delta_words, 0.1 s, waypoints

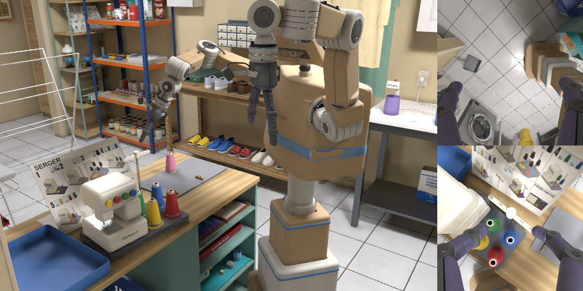R -303 549 1503, -50 86 6, 11 -1 99, 59, tips 0 -38 146, 0 38 146. L 90 292 840, 0 100 0, -23 0 97, 126, tips 0 75 146, 0 -74 147. Base. Camera 906, -1 37 93, 100 2 0

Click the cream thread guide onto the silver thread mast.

done
